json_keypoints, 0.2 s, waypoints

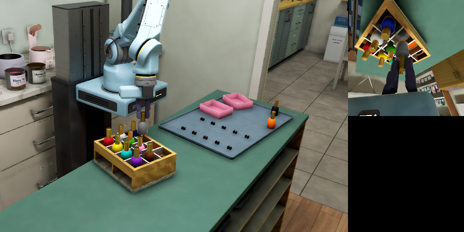R 485 -387 1045, 15 -14 -98, 68 73 0, 14. Base. Camera 1105 -1252 1524, -47 78 -41, 84 54 7
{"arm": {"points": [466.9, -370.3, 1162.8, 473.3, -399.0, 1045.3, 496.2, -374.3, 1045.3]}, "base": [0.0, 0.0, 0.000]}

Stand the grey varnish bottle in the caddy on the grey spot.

{"arm": {"points": [467.0, -370.9, 1157.8, 478.1, -394.9, 1040.3, 491.7, -380.3, 1040.3]}, "base": [0.0, 0.1, 0.000]}
